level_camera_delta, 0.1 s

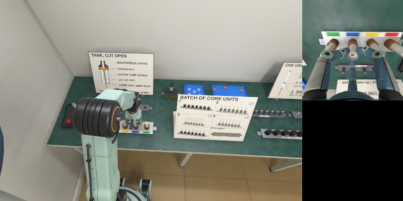R -113 906 429, -1 100 -2, -84 0 54, 17, tips 0 -16 145, 15 9 145, -13 7 145. Base. Camera 996, -1 84 54, 100 2 0

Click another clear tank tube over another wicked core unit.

R500505500500500500498t500525485i469482476m530482476
